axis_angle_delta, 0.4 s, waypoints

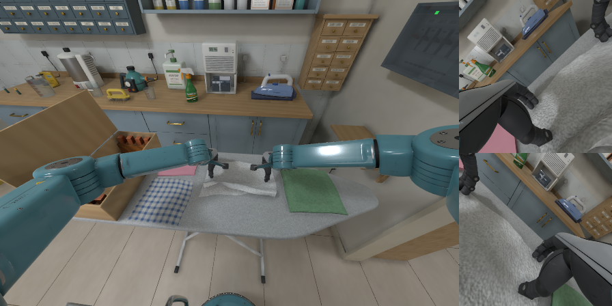R 572 -102 895, 1 0 -100, 100 1 1, 57, tips 15 10 125, 21 82 125, 4 82 125. L 569 123 894, 1 0 -100, -100 -1 -1, 57, tips 15 -10 124, 21 -83 125, 4 -82 126. Base. Head 6 43. Camera 139 8 1397, 73 7 -68, 10 -99 0

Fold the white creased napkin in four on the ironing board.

right position: 0.1 -0.1 -0.2; rotation: -0.43 -0.90 -0.07 0.2; gripper: 3.4; thumb: 0.1 0.9 -0.1; index: 0.0 -0.5 0.0; middle: 0.0 -0.5 0.0
left position: 0.1 0.1 -0.3; rotation: 0.42 0.80 0.42 0.1; gripper: 3.5; thumb: 0.1 -1.5 -0.1; index: 0.0 0.9 0.0; middle: 0.1 0.6 -0.1
base: 0.0 0.0 0.0
